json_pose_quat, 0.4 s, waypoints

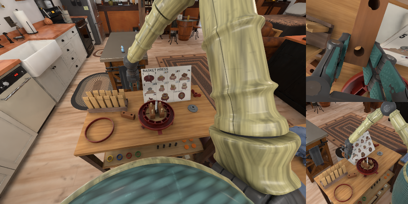R 792 -115 187, 22 -3 -98, -17 -98 -1, 33. Base. Camera 127 -27 704, 65 -23 -72, -33 -94 0
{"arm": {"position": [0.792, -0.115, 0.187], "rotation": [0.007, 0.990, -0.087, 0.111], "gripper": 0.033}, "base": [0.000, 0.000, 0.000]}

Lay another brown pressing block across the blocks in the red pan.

{"arm": {"position": [0.751, -0.132, 0.240], "rotation": [0.029, 0.958, -0.264, 0.106], "gripper": 0.024}}
